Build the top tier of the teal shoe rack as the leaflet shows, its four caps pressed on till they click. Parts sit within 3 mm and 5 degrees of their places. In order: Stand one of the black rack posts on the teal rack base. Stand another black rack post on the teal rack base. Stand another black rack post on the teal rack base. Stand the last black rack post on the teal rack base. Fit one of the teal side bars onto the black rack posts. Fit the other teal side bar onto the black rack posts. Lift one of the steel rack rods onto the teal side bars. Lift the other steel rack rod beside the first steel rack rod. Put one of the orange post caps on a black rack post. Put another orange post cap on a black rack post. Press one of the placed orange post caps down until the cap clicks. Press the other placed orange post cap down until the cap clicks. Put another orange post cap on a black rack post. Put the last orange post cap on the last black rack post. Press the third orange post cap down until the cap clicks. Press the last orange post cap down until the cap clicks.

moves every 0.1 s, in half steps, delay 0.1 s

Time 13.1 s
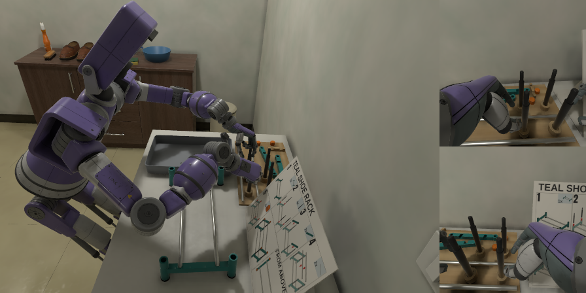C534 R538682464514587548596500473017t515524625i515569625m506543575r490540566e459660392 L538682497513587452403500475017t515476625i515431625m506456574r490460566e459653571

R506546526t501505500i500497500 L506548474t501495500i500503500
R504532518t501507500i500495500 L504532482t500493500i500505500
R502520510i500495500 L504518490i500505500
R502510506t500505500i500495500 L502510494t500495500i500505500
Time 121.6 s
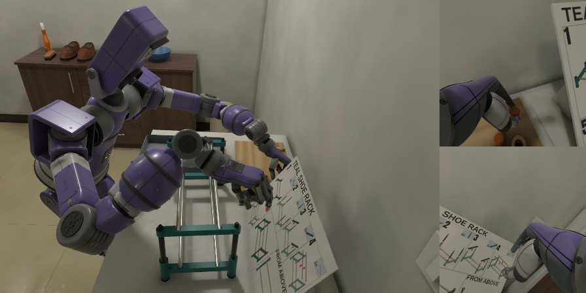C534 R529630377539591485586458470021t515521624i515572625m507543575r490540566e433636359 L566687467499589455400500502009t515470624i515436626m507456566r490459558e494649549

R486478435517534493500 L448456481
R486478437517534493500 L448454481501504502500m500499498r500499499
R486478437517536494500 L446454482501504502500
R486478437515536495500 L446456482
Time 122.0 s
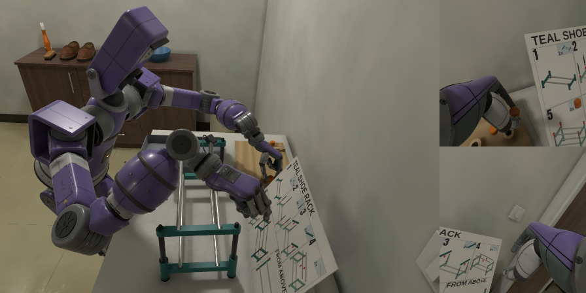C534 R526625364540591487574459446021t515521624i515572625m507543575r490540566e431635358 L555678463498589455400500504009t515470624i515437626m507456563r490458556e494647552

R486480437517536494500 L445456480500504500500
R484478438517534494500e499482498 L448456481
R484478438517534494500 L454460481
R486478437515534493500 L459466484501502502500
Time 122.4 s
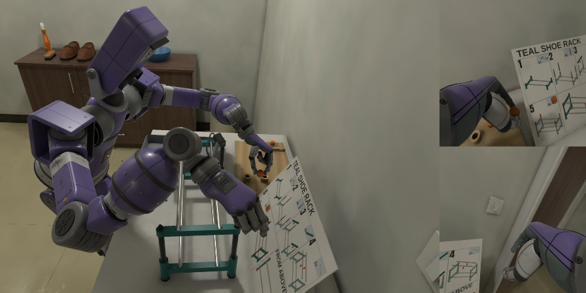C534 R523620349540591488554466423021t515521624i515572625m507543575r490540566e432631358 L543667459498589455400501506009t515470624i515437626m507455563r490458556e495643552

R490484449511528494500 L469476487
R493490465510520497500 L480482492
R494494483 L491490497500502500500
hold
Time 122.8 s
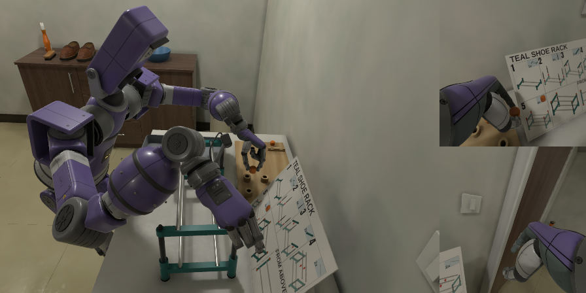C534 R521618340541590489539471412021t515521624i515572625m507543575r490540566e433629358 L537663457497589455400500507009t515470624i515437626m507455563r490458556e496642551

hold
R500500500
hold
B499502504
B498506510
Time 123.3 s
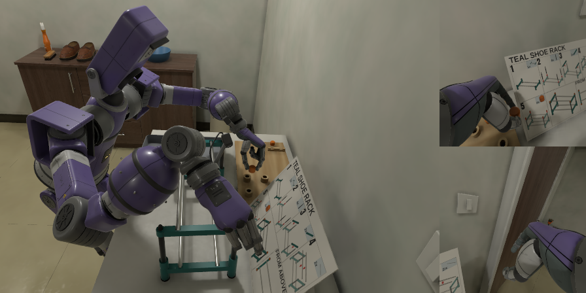C534 R520617339541590489537472412021t515521624i515572625m507543575r490540566e433629358 L537662457497589455400500508009t515470624i515437626m507455563r490458556e496642551

B497510518
B497514526
B496518533
B494522541
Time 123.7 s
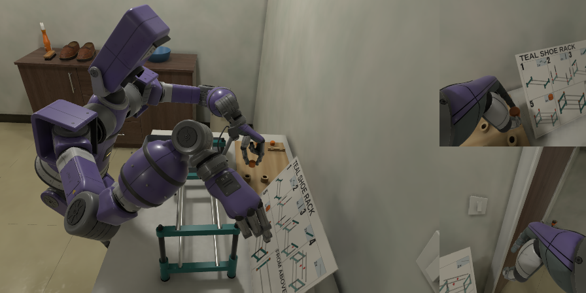C534 R527617349542590491541472413021t515521624i515572625m507543575r490540566e439629364 L538662467499589455400500503009t515470624i515437626m507455563r490458556e492642559

B493526546
B492529553
B491532558
B491534562
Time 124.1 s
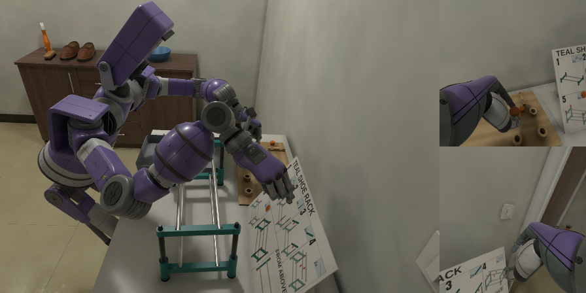C534 R545617382542590497554472421021t515521624i515572625m507543575r490540566e458629387 L538663501505589455401500488009t515470624i515437626m507455563r490458556e478642589

B490536566
B489537569
B489538571
B488540573
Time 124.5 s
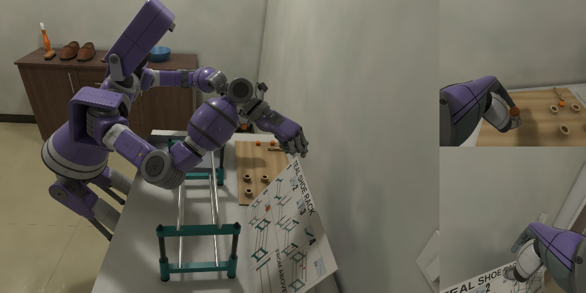C534 R559617422542591504566472431021t515521624i515572625m507543575r490540566e471629409 L533663538512589457404500472009t515470624i515437626m507455563r490458556e461642612

B488540575
B488540574
B489539571
B489538570
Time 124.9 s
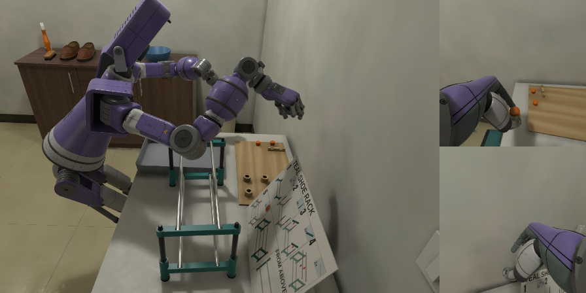C534 R567617482540591514581472448021t515521624i515572625m507543575r490540566e486629453 L515663588522589461413500450009t515470624i515437626m507455563r490458556e424642646

R500500500 B490536567
B490535564
B491533561
B491530556
